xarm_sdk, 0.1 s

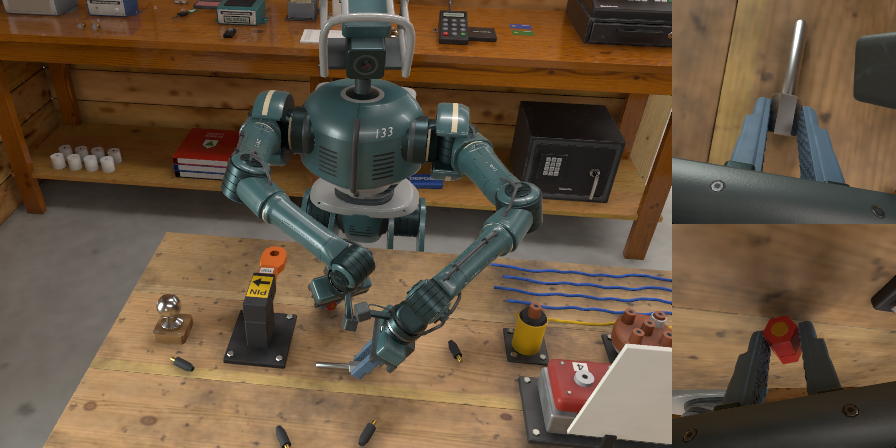R 433 -11 30, -46 -28 -84, 54 -84 -2, 25. L 588 72 19, 0 -53 -85, -100 0 0, 23. Base. Camera 1384 143 908, -81 -12 -58, -15 99 1
right.set_servo_cartesian([432.7, -10.8, 30.3, -178.9, 32.5, 33.2])
right.set_gripper_position(193)
left.set_servo_cartesian([587.6, 71.7, 18.6, 179.9, -32.0, -89.7])
left.set_gripper_position(176)
base.move(0.0, 0.0, 0.0)

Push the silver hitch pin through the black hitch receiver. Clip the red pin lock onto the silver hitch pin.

right.set_servo_cartesian([434.1, -13.3, 66.4, -179.1, 32.3, 32.1])
right.set_gripper_position(114)
left.set_servo_cartesian([587.7, 71.2, 32.6, 180.1, -32.0, -89.9])
left.set_gripper_position(101)
